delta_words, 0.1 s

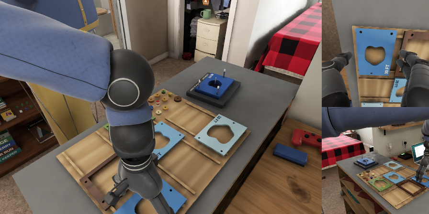R -60 516 250, 0 100 0, -72 -1 69, 128, tips 0 -76 177, 15 75 178, -15 74 179. Camera 1438, -2 63 78, 100 4 0

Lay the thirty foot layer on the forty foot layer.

R right 1 down 6 near 1 open 1t500500500i500500500m500500500
